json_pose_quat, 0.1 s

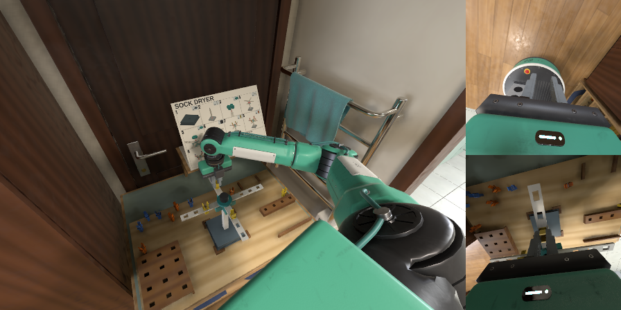R 567 -317 1050, 1 0 -100, -20 -98 0, 11. L 5 401 704, 0 0 -100, 100 3 0, 30. Base. Head -38 42. Camera 118 -52 1657, 59 -46 -66, -61 -79 0
{"right": {"position": [0.567, -0.317, 1.050], "rotation": [0.002, -0.995, 0.100, -0.004], "gripper": 0.011}, "left": {"position": [0.005, 0.401, 0.704], "rotation": [0.000, -0.697, -0.717, 0.001], "gripper": 0.030}, "base": [0.000, 0.000, 0.000], "head": [-0.656, 0.725]}

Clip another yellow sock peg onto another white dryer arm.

{"right": {"position": [0.566, -0.317, 1.048], "rotation": [0.002, -0.995, 0.095, -0.003], "gripper": 0.023}, "head": [-0.655, 0.726]}
